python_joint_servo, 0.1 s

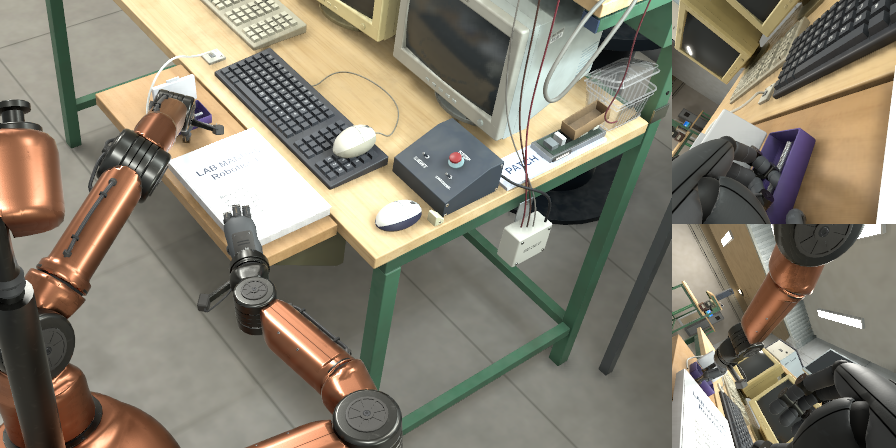R joints 18 76 67 116 2 -30 -93, 438 234 128, 41 63 -66, 18 65 74, 24, tips 12 21 105, 18 58 105, 3 58 105, -10 58 102. L joints 15 58 -49 58 18 16 12, 575 634 5, 10 14 -98, -56 -81 -18, 11, tips 14 -23 90, 14 -56 91, 5 -37 62, -8 -34 56. Torso joints 98. Camera -230 -808 1399, 46 54 -71, 80 -59 8
right.servo_j([0.311, 1.335, 1.161, 2.029, 0.028, -0.527, -1.624])
right.gripper.move(0.024)
right.move_thumb(0.012, 0.021, 0.105)
right.move_index(0.018, 0.058, 0.105)
right.move_middle(0.003, 0.058, 0.105)
right.move_ring(-0.010, 0.058, 0.102)
left.servo_j([0.269, 1.014, -0.849, 1.004, 0.316, 0.279, 0.210])
left.gripper.move(0.011)
left.move_thumb(0.014, -0.023, 0.090)
left.move_index(0.014, -0.056, 0.091)
left.move_middle(0.005, -0.037, 0.062)
left.move_ring(-0.008, -0.034, 0.056)
torso.move(0.098)

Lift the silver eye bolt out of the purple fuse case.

right.move_thumb(0.013, 0.021, 0.105)
right.move_index(0.018, 0.057, 0.106)
right.move_middle(0.003, 0.057, 0.105)
left.servo_j([0.277, 1.009, -0.840, 0.996, 0.312, 0.282, 0.197])
left.move_thumb(0.014, -0.023, 0.091)
left.move_index(0.014, -0.056, 0.092)
left.move_middle(0.005, -0.037, 0.063)
